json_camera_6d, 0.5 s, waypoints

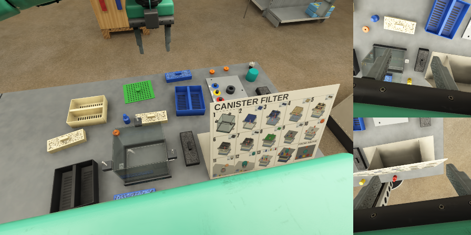R 383 -248 372, 0 56 83, 98 -16 11, 110. L -65 -207 488, 0 56 83, 99 -14 10, 66. Base. Camera 634, 0 -56 -83
{"right": {"position": [0.383, -0.248, 0.372], "rotation": [-0.192, -0.812, 0.551, 0.981, -0.159, 0.109], "gripper": 0.110}, "left": {"position": [-0.065, -0.207, 0.488], "rotation": [-0.168, -0.815, 0.555, 0.986, -0.138, 0.095], "gripper": 0.066}, "base": [0.000, 0.000, 0.000]}

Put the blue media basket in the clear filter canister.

{"right": {"position": [0.382, -0.248, 0.371], "rotation": [-0.192, -0.812, 0.551, 0.981, -0.159, 0.108], "gripper": 0.110}, "left": {"position": [0.026, -0.139, 0.646], "rotation": [-0.086, -0.820, 0.565, 0.996, -0.071, 0.050], "gripper": 0.036}, "base": [0.000, 0.000, 0.000]}
